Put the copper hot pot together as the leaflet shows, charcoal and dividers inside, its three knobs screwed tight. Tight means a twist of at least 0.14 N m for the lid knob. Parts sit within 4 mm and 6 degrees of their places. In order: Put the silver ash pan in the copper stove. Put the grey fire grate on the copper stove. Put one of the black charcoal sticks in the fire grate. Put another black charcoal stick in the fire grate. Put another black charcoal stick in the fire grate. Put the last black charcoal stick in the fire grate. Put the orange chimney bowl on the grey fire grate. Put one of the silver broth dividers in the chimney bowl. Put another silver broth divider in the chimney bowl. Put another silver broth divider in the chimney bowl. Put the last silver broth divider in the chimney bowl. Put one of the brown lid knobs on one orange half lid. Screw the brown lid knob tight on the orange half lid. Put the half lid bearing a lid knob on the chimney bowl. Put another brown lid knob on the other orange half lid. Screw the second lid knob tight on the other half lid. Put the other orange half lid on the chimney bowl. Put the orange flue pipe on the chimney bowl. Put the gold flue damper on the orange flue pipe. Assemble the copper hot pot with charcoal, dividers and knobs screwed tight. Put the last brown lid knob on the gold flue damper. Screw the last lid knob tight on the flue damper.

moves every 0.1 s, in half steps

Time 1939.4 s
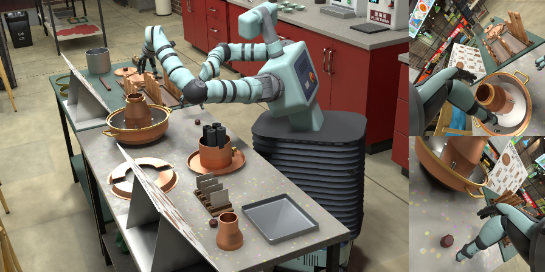C526 R470714767500600500405500532081t513489603i518589604m504590605e512672833 L431660732500600501565500424081t513511603i518411604m503410606e481656664

hold
hold
hold
hold
hold
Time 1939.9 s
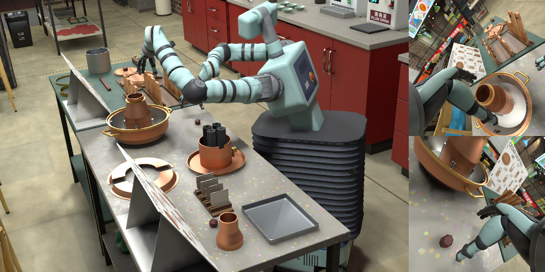C526 R470714768500600500405500532081t513489603i518589604m504590605e512672833 L431660733501600501565500424081t513511603i518411604m503410606e481656664

hold
hold
B506494500
B517484499
B525477498
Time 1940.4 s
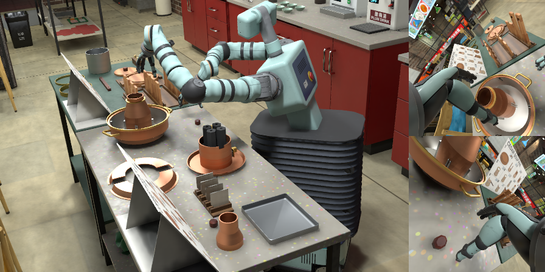C526 R468714773500600500405500532081t513489603i518589604m504590605e510672838 L429660738500600501565501424081t513511603i518411604m503410606e478656669

B526476498
B520481499
hold
hold
hold
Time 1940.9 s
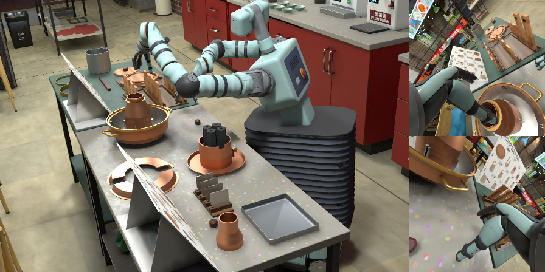C526 R464714783500600500405500532081t513489603i518589604m504590605e506672848 L425660748500600500564500424081t513511603i518411604m503410606e474656679

hold
hold
hold
hold
hold
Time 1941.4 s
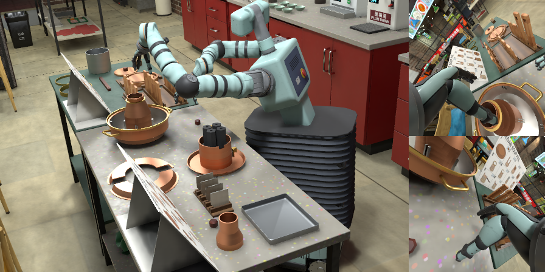C526 R464714783500600500405500532081t513489603i518589604m504590605e506672848 L424660748501600500564500423081t513511603i518411604m503410606e474656679

hold
hold
hold
hold
hold
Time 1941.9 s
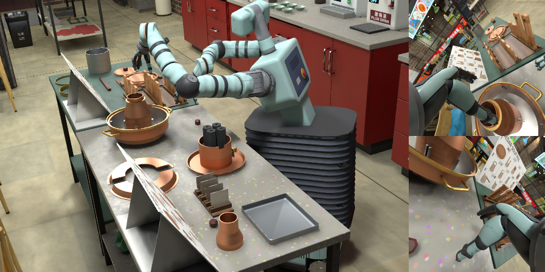C526 R464714783500600500405500532081t513489603i518589604m504590605e506672848 L424660748501600501564500424081t513511603i518411604m503410606e474656679

hold
hold
hold
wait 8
B494506500
B483516501
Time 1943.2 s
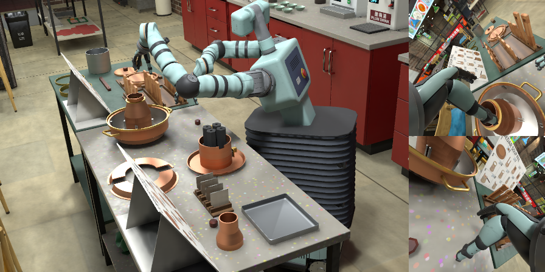C526 R464715782500600499405501532081t513489603i518589604m504590605e507672846 L424661748501600500564500424081t513511603i518411604m503410606e474656678

B475523502
B475524502
B481517501
hold
hold
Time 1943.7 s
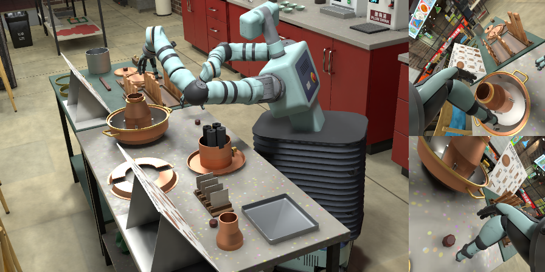C526 R471714767500600501405499532081t513489603i518589604m504590605e512672834 L432660731500600501565501424081t513511603i518411604m503410606e480656665

hold
hold
hold
hold
hold
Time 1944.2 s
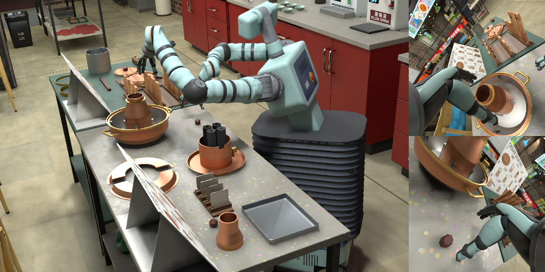C526 R470714768500600500405500532081t513489603i518589604m504590605e512672833 L431660732500600501565500424081t513511603i518411604m503410606e481656665

hold
hold
hold
hold
hold
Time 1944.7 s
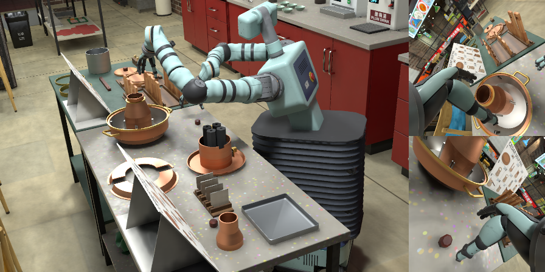C526 R470714768500600500405500532081t513489603i518589604m504590605e512672833 L431660733501600501565500424081t513511603i518411604m503410606e481656665

hold
B504496500
B513487500
B522479499
B525476499
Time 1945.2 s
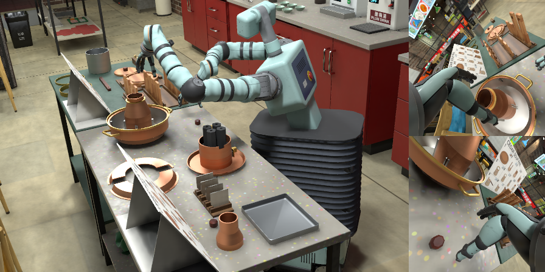C526 R468714775500600500405500532081t513489603i518589604m504590605e509672841 L428660739500600501565501424081t513511603i518411604m503410606e477656672

B521480499
B511489500
hold
hold
hold
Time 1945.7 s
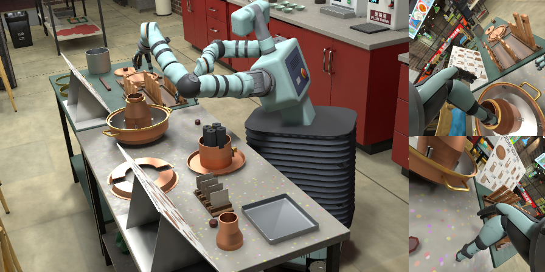C526 R465714782500600500405500532081t513489603i518589604m504590605e506672847 L426660747500600501565501424081t513511603i518411604m503410606e475656679

hold
hold
hold
hold
hold
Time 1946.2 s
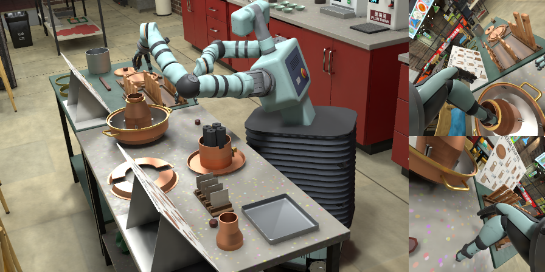C526 R464714783500600500405500532081t513489603i518589604m504590605e506672848 L425660748501600501565500424081t513511603i518411604m503410606e474656679

hold
hold
hold
hold
hold
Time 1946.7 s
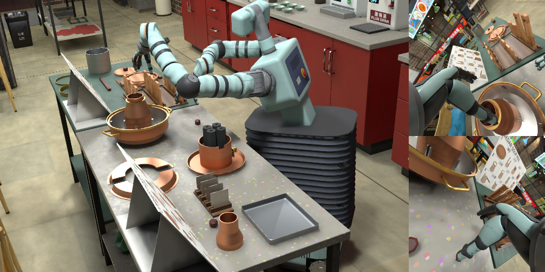C526 R464714783500600500405500532081t513489603i518589604m504590605e506672848 L425660748501600501565500424081t513511603i518411604m503410606e474656679

hold
hold
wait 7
B499501500
B493508500
B483519500
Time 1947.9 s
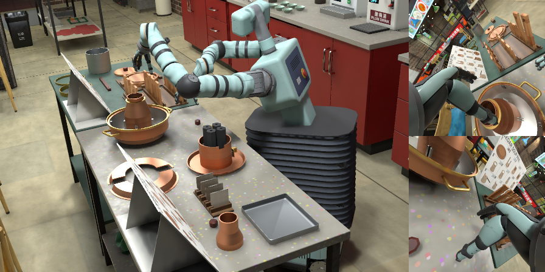C526 R464715782500600499405501532081t513489603i518589604m504590605e507672846 L425661747501600500565500424081t513511603i518411604m503410606e475656677

B477526499
B477526499
B484518500
hold
hold
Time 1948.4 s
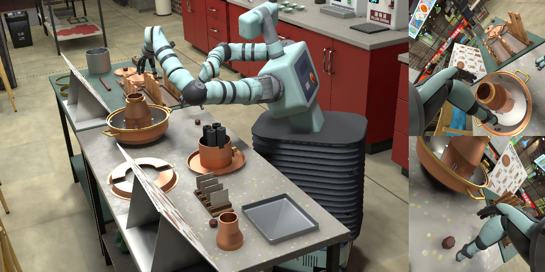C526 R470714767500600501405500532081t513489603i518589604m504590605e512672833 L430660731500600501565501424081t513511603i518411604m503410606e479656665

hold
hold
hold
hold
hold
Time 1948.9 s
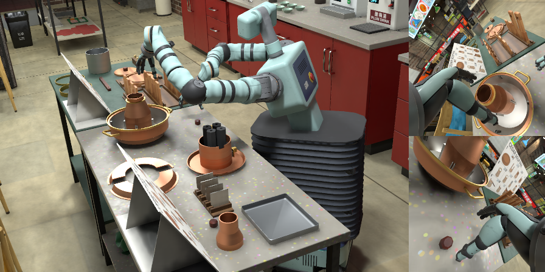C526 R469714767500600500405500532081t513489603i518589604m504590605e511672833 L430660732500600501565500424081t513511603i518411604m503410606e480656664

hold
hold
hold
hold
hold
